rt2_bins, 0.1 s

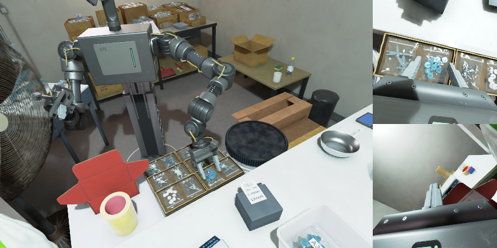R 588 -108 1200, 89 45 7, 37 -62 -69, 0. L 648 424 892, 48 25 -84, 46 -89 0, 66. Base. Camera 1217 359 1618, -78 -3 -62, 3 100 -8

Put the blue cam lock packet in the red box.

0 128 128 128 128 128 128 254 128 128 126 128 128 128 194 128 128 128
